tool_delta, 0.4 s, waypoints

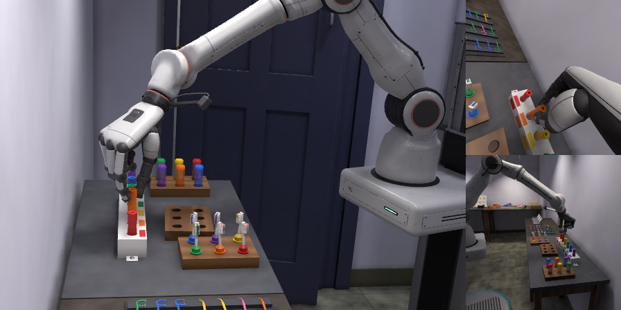R -193 472 1296, -1 100 -1, -66 -2 -75, 5, tips 21 47 176, 23 83 178, 9 64 89, -15 61 79, -31 59 72. Base. Camera 588, 2 28 96, 100 -6 0

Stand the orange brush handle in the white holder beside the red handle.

R501500510500500500495t502507498i501493498m500500500r500500500l501500500 B500500500
